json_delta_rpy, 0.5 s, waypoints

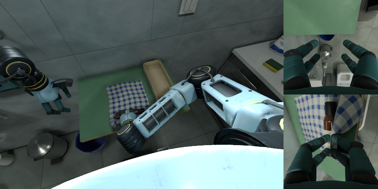R 336 -13 909, 61 -3 -79, -79 3 -62, 0, tips 19 -7 131, 19 8 131, -19 7 131, -19 -8 132. L 417 230 1022, 0 0 -100, -100 0 0, 52, tips 19 34 131, 19 -34 131, -19 -34 131, -19 34 131. Base. Camera 119 -17 1459, 50 -14 -86, -27 -96 0

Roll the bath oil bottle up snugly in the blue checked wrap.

{"right": {"position": {"x": 46.4, "y": -2.2, "z": -0.6}, "rotation": {"roll": -0.6, "pitch": -12.1, "yaw": 0.1}, "thumb": {"thumb_x": 0.0, "thumb_y": 23.8, "thumb_z": -14.9}, "index": {"index_x": 0.0, "index_y": -34.5, "index_z": -24.0}, "middle": {"middle_x": 0.0, "middle_y": -34.5, "middle_z": -24.4}, "ring": {"ring_x": 0.0, "ring_y": 36.0, "ring_z": -24.9}}, "left": {"position": {"x": 0.0, "y": 0.1, "z": 0.2}, "rotation": {"roll": -0.1, "pitch": 0.0, "yaw": 0.0}, "thumb": {"thumb_x": 0.0, "thumb_y": -0.4, "thumb_z": 0.0}, "index": {"index_x": 0.0, "index_y": -0.1, "index_z": 0.0}, "middle": {"middle_x": 0.0, "middle_y": -0.8, "middle_z": 0.0}, "ring": {"ring_x": 0.0, "ring_y": -0.1, "ring_z": 0.1}}}
